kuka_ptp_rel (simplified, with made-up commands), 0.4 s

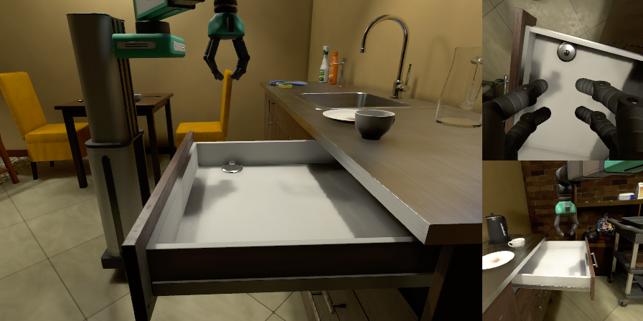R joints 59 70 70 0 -90 -74, 370 -531 290, 0 0 -100, 96 27 0, 30, tips 18 -23 147, 18 22 147, -18 22 147, -18 -22 147. Torso joints 974. Camera 382 -1330 332, 3 94 -35, 100 -3 -1

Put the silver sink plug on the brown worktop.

PTP_REL {A1 -0.92, A2 0.6, A3 0.6, A4 0.28, A5 0.22, A6 11.13}
GRIP(31.2)
